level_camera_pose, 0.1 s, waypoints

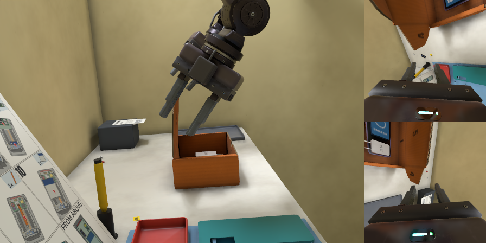R -5 67 960, -71 68 -16, -66 -73 -18, 50. L -14 113 609, -59 81 1, 75 55 -36, 48. Base. Camera 278, -2 19 98, 100 8 0
R499517490429568484434427482050 L496528402441581501575555464048 B500500500

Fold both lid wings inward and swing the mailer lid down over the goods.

R494522495440580498424442470048 L489527406441581502576555465048
